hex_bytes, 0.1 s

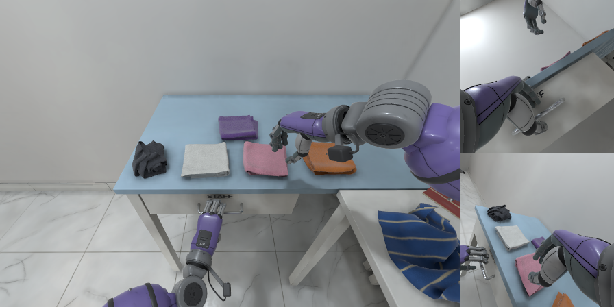R 124 310 335, -11 98 17, -56 -20 80, 27, tips 15 26 124, 21 67 125, 4 68 125, -13 68 122. L -30 550 312, 18 57 80, -12 82 -56, 40, tips 15 -20 125, 21 -74 125, 4 -74 126, -13 -75 121. Base. Head 0 43. Camera 1282, 0 68 73, 100 0 0

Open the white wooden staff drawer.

800800800800800800BA080080080080080080080080080080080080080180982B80080080095E800800800800800800800800800800800800800800800800800
